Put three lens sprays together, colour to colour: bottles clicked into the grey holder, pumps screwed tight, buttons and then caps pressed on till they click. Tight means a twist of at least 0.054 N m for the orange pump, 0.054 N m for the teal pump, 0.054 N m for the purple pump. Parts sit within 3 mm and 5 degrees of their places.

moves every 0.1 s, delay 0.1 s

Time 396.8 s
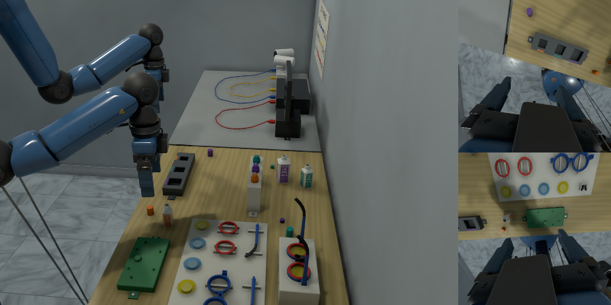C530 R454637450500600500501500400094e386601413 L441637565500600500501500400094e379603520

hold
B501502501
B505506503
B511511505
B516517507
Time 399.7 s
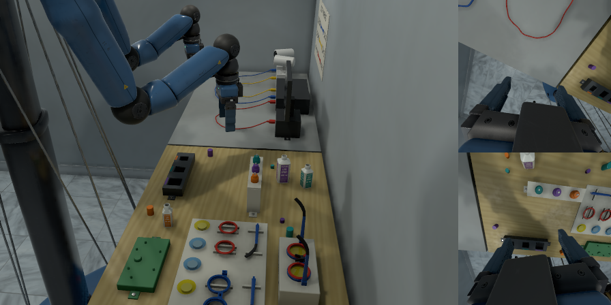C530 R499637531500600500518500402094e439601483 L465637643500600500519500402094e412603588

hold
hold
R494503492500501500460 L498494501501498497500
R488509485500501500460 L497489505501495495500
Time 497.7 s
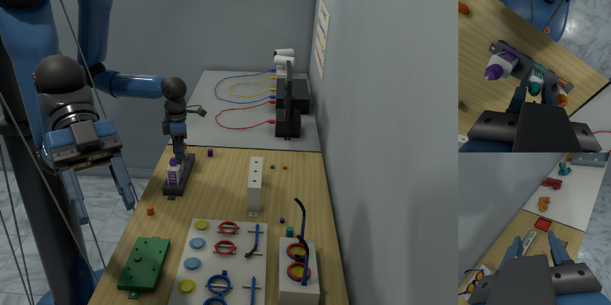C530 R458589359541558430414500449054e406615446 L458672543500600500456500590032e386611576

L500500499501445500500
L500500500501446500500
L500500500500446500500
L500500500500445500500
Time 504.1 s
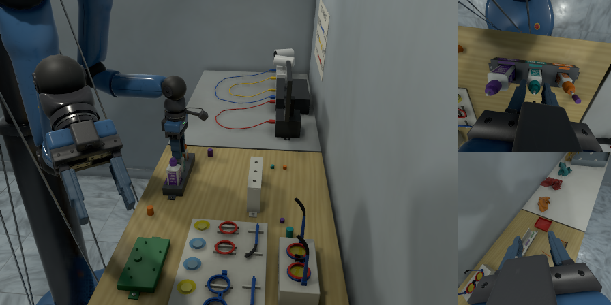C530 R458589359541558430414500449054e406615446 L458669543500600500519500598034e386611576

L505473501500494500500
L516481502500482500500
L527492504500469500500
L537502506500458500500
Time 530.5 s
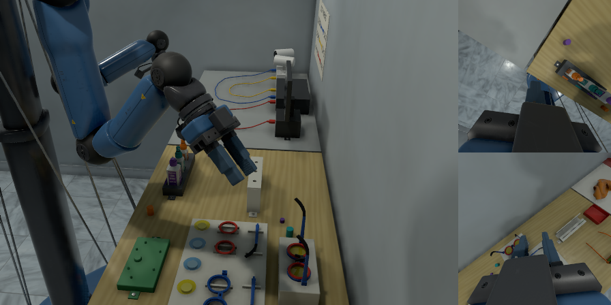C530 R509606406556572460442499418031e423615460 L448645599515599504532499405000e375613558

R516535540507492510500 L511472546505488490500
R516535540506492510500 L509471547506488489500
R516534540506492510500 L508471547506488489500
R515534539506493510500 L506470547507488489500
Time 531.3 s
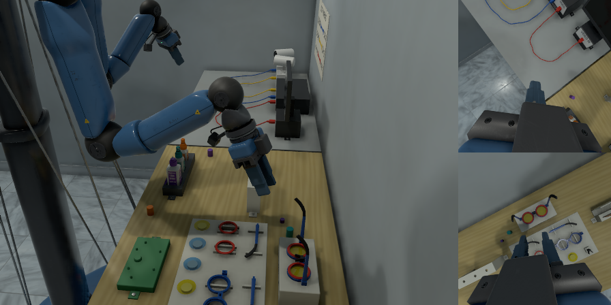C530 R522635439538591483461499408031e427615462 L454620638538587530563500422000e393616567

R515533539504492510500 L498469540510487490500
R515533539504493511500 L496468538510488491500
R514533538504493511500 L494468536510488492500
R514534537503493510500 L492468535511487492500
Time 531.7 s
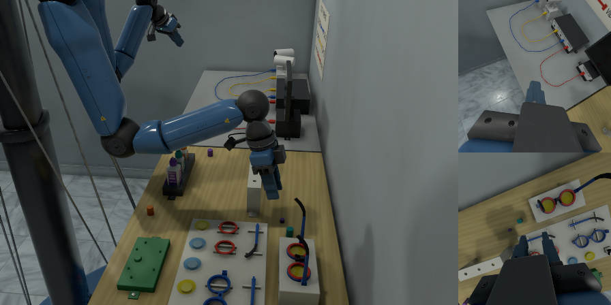C530 R530653459522597493473499404031e439612464 L453604657542574552578500437000e399615576

R514535536503493510500 L491469532511487493500
R513536535503493510500 L490472527510489494500
R512537532502493509500 L491477521508491495500
R511537527502494507500 L493484515506493497500
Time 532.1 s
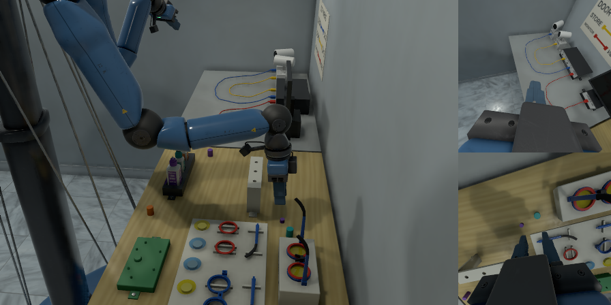C530 R536669474507600498484499401031e452608468 L449592670539561569587500452000e401615581

R508535521502496506500 L495489509504496498500
R505529513501497504500 L497494504502498499500
R502522507 L499498501
R501515503
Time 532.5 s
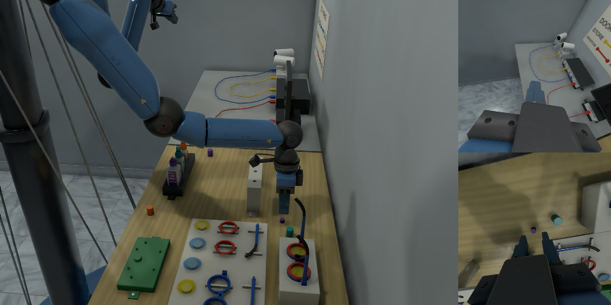C530 R538681481500600499489499401031e461603470 L447589672537558573589500455000e402615582

R500508501500500500500
R500503500
hold
hold
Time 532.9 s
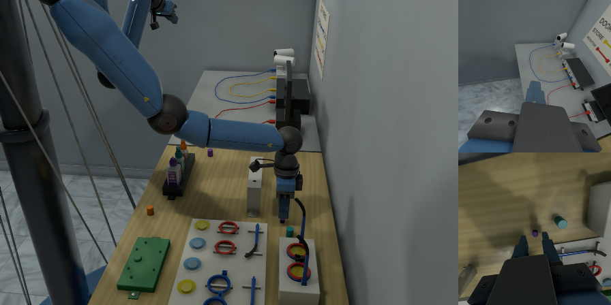C530 R539685481500600499489499401031e463602471 L447589672537558573589500455000e402615582

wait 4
L499500500
hold
L499499499
hold
hold
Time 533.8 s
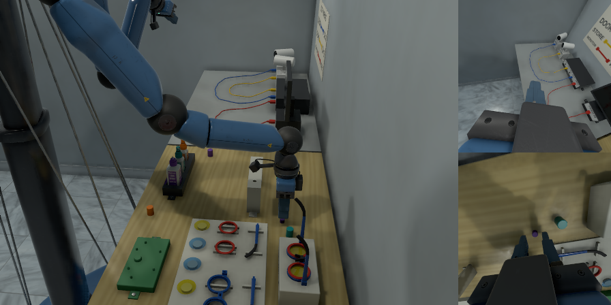C530 R538685481500600499489499401031e463602471 L447589672537558573589500455000e401615582

R499508500 L500500500
R499516500
R499517499
R500514499
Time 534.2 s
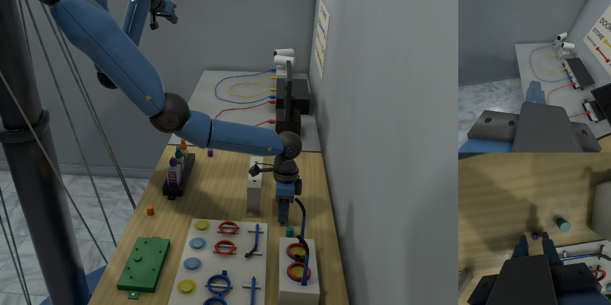C530 R538690481500600499489499401031e465600471 L447589672537558573589500455000e401615582

R500507500
R500502500
hold
R500499500500500500476
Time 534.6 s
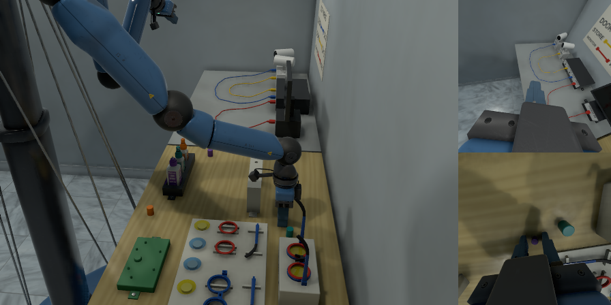C530 R538692481500600499489499401031e466599471 L447589672537558573589500455000e401615582

hold
hold
hold
hold
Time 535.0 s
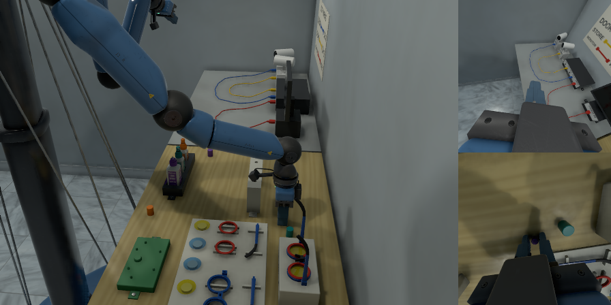C530 R538692481500600499489499401013e466599471 L447589672537558573589500455000e401615582

hold
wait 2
R500490500
R499479500
R499468500
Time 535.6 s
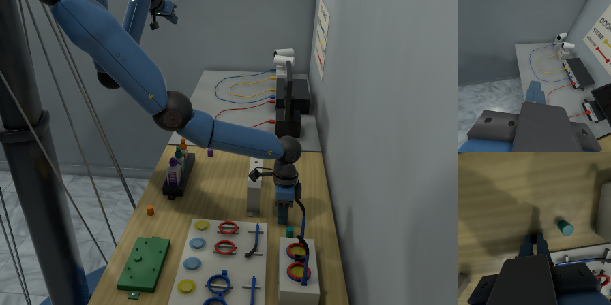C530 R538690481500600499489499401013e465600471 L447589672537558573589500455000e401615582

R499461500
R496462502
R491467505
R483472509
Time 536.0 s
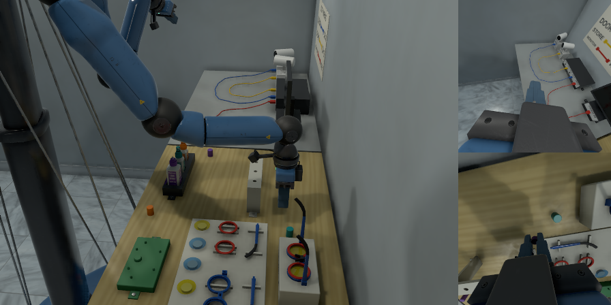C530 R537675481501600499489499401013e459604470 L447589672537558573589500455000e401615582

R474476514
R464482518
R458486522
R455490523
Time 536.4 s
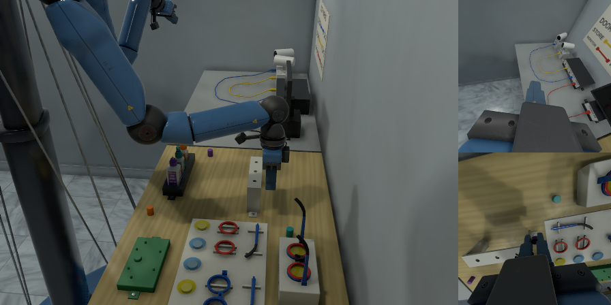C530 R524664488501600499489499401013e444611471 L447589672536558573589500455000e401615582

R454493524
R454496524
R453497524
R453496524501500501500
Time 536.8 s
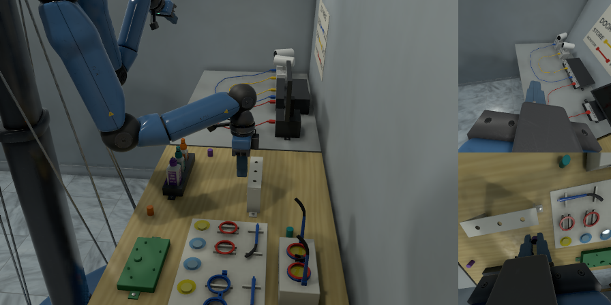C530 R504660499501600499489499401013e429614470 L447589672537558573589500455000e401615582

R454496524
R454496524
R453496524
R454496524
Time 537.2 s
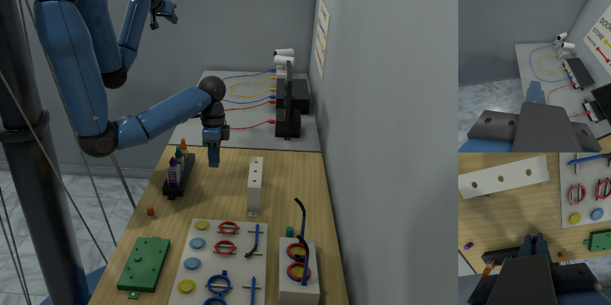C530 R484658509501600499489499401013e417616465 L447589672537558573589500455000e401615582

R455496524
R458497523
R462497520
R470498515
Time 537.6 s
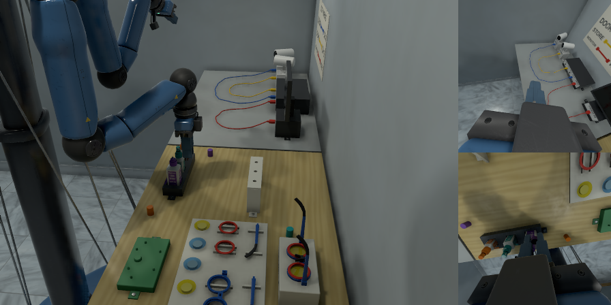C530 R465657519501600499489499401013e412616461 L447589672537558573589500455000e401615582

R479498512
R487499508
R493500504
R497500502
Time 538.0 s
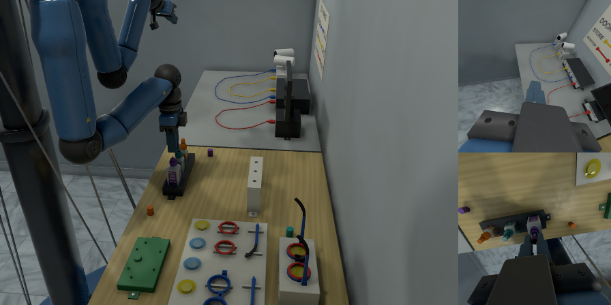C530 R456656524500600500489500401013e412616460 L447589672537558573589500455000e401615582

hold
hold
hold
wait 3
R500506499
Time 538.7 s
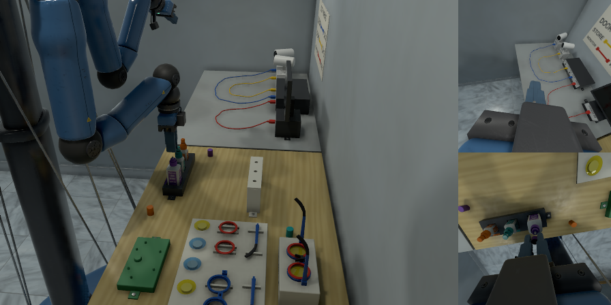C530 R456656524500600500489500401013e412616460 L447589672537558573589500455000e401615582

R500511499
R500511499
R500510499
R500509499
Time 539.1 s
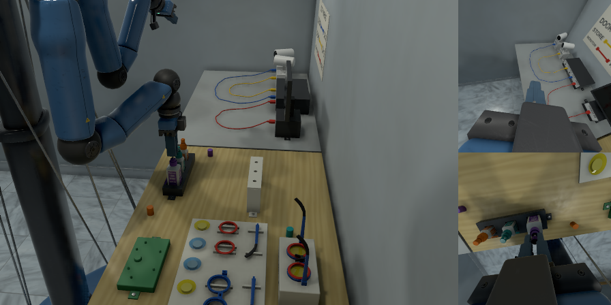C530 R456661524500600500489500401013e412615459 L447589672537558573589500455000e401615582

R500507500
R500504500
hold
hold
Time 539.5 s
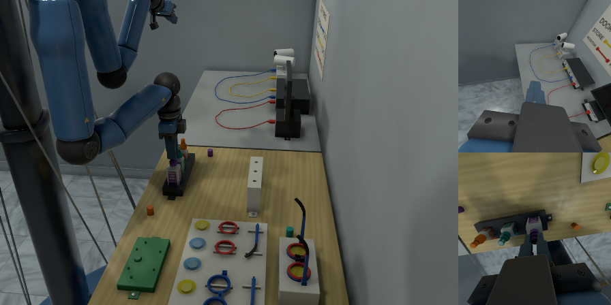C530 R456662524500600500489500401013e411615459 L447589672537558573589500455000e401615582

R500503500500500500510
R500503500500500500508
hold
hold
R500499500
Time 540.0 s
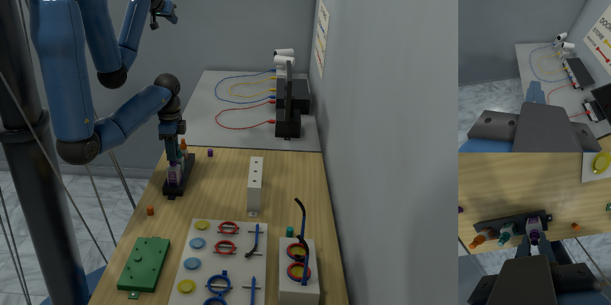C530 R456663524500600500489500401021e411615459 L447589672537558573589500455000e401615582

R499494500
R499490500
R500490500
R500492500
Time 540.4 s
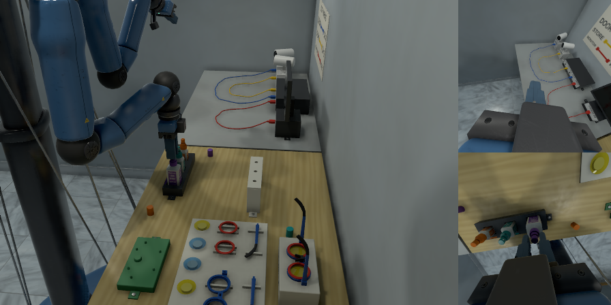C530 R456660524500600500489500401021e411615459 L447589672537558573589500455000e401615582

R500495500
hold
hold
R500500500500500500479
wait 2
